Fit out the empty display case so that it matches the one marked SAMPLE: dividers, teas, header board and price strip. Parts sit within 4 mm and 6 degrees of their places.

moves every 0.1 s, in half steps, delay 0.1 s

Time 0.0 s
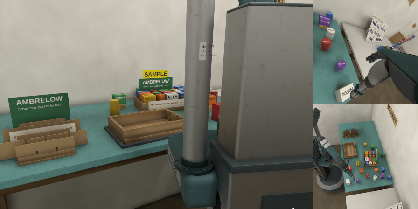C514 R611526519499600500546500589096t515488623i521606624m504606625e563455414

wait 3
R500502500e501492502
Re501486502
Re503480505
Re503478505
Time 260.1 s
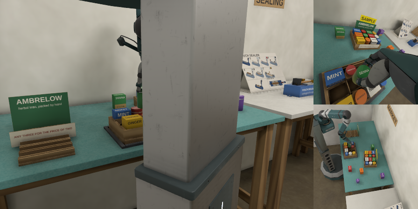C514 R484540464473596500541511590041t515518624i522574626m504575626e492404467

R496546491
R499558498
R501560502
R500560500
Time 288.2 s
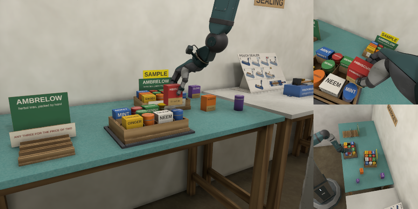C514 R519544476464592487462498593042t517518624i522574625m504574626e570413439

R607530519500518500500
R589532514500516500500
R567530510499512498500
R546522507499508498500
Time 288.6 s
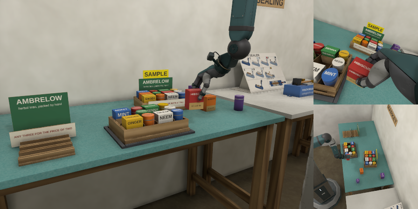C514 R540550479462592492475498597042t516518624i522574625m504574626e577416447

R524512504
R508502503500502500500
R501500502
hold
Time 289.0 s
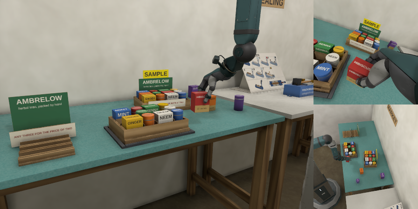C514 R544552480462592492477499597042t516518624i522574625m504574626e580418449

R500502500
R500516500
R500532500
R500544500
R499548503
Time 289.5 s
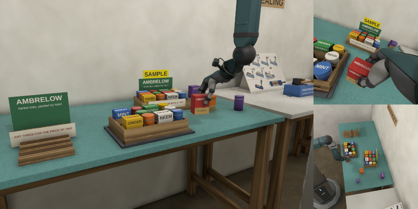C514 R544556480462592492477499597042t516518624i522574625m504574626e579421450

R500542500
R500528500
R500514500
hold
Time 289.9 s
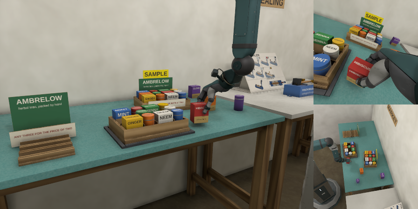C514 R544564480462592492477499597042t516518624i522574625m504574626e579430450

hold
hold
R502508499
R504516498
R504518498
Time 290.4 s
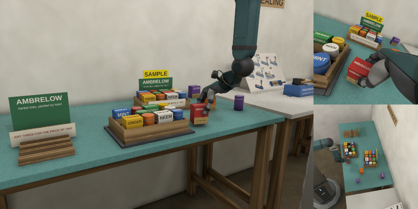C514 R544566480462592492477499597042t516518624i522574625m504574626e579431450

R502514499
R500508500
hold
hold
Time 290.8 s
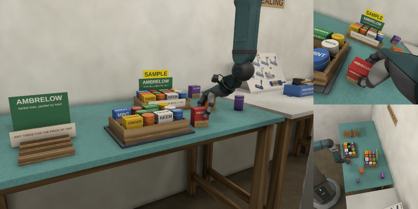C514 R544569480462592492477499597042t516518624i522574625m504574626e579434450

hold
Rt500504500i500498500m500498500
Rt501500500i500499500m500499500
Rt500498500i500502500m500502500
Rt500496500i500504500m500504500
Ri500504500m500505500
Rm500504500
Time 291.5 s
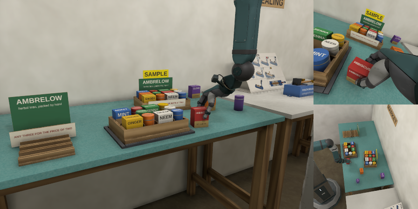C514 R544569480462592492477499597046t516515625i522576625m504576626e579434450

hold
Rt499500500
R500490500m500500499
R500468500
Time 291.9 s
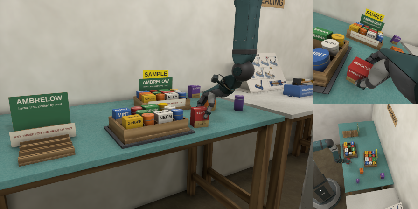C514 R544569480462592492477499597051t515513625i522579625m504580626e579434450

R497446499501496497500i499501500
R496430500504492494500
R488438499506480486500
R480464501511464472500
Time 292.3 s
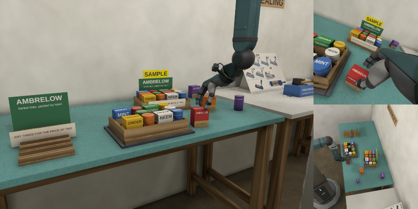C514 R544557480465594493473498596052t515513625i521580625m504580625e579424450

R474486502513456467500
R474494502512458470500
R479496499511464477500
R486496498507474483500
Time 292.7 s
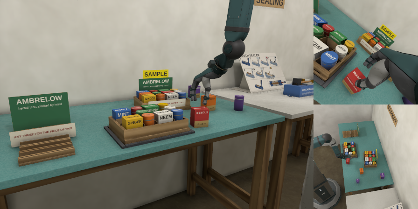C514 R540554480488599494446498584052t515513625i521580625m504580625e578417447

R491498500505484491500
hold
hold
R499500498500500500500
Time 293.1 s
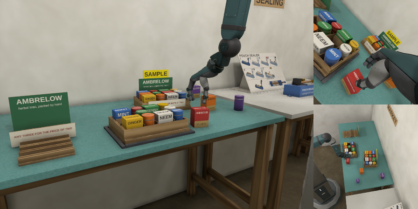C514 R539554480495600497438499578052t515513625i521580625m504580625e577416446

hold
B503500496
B513500486
B527499470
R499500498 B540498456
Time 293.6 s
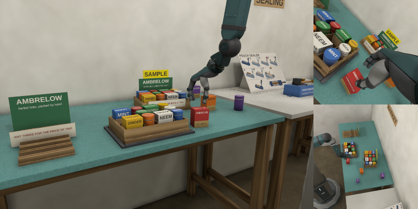C514 R539554481495600497440499580052t515513625i521580625m504580625e576416446

B551498444
R500500500 B559497437
B563496430
R500500500 B564496428
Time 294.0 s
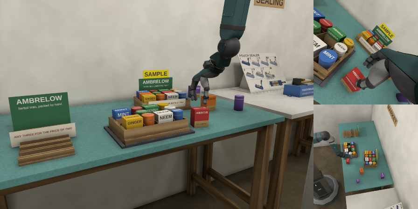C514 R541554480494600498454499589052t515513625i521580625m504580625e572416440

B561496433
R501500501 B554497441
B544498452
B532499465
